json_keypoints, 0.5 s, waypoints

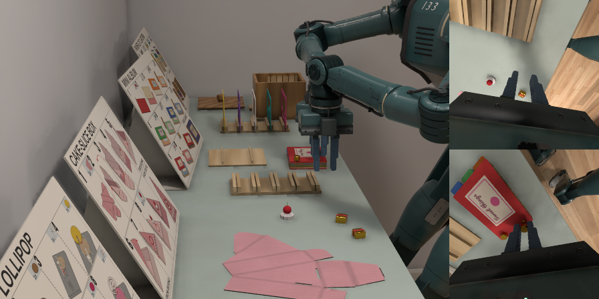R 359 -12 48, 0 1 -100, -89 46 0, 15. L 384 234 90, -1 1 -100, -100 -1 1, 25. Base. Camera 644 1780 597, -3 -96 -29, -100 3 -2
{"right": {"points": [358.4, -12.6, 167.6, 374.0, -19.7, 47.5, 343.1, -3.8, 47.6]}, "left": {"points": [385.0, 233.4, 210.5, 361.3, 234.3, 90.6, 406.8, 234.6, 90.3]}, "base": [0.0, 0.0, 0.000]}

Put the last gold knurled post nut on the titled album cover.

{"right": {"points": [356.0, -18.4, 160.9, 369.2, -24.3, 40.9, 343.2, -10.9, 40.9]}, "base": [-0.2, -0.1, 0.000]}
